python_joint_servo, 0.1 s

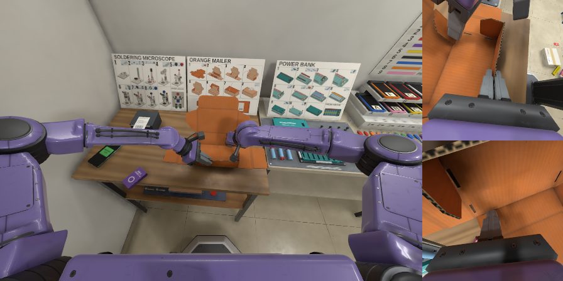R joints 92 40 71 104 -100 -62 101, 564 -95 853, 44 19 -88, 9 96 25, 0. L joints 106 37 52 108 -37 -31 130, 457 13 870, -1 -67 -74, -100 3 -1, 7. Torso joints 725. Base. Head 0 52. Camera 126 0 1435, 62 0 -78, 0 -100 0
right.servo_j([1.599, 0.694, 1.244, 1.824, -1.751, -1.080, 1.768])
right.gripper.move(0.000)
left.servo_j([1.852, 0.649, 0.910, 1.881, -0.638, -0.540, 2.260])
left.gripper.move(0.007)
torso.move(0.725)
base.move(0.000, 0.000, 0.000)
head.move(0.000, 0.901)

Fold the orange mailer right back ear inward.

right.servo_j([1.630, 0.755, 1.227, 1.942, -1.770, -1.114, 1.835])
left.servo_j([1.848, 0.648, 0.914, 1.877, -0.632, -0.548, 2.259])
left.gripper.move(0.000)
head.move(0.001, 0.900)
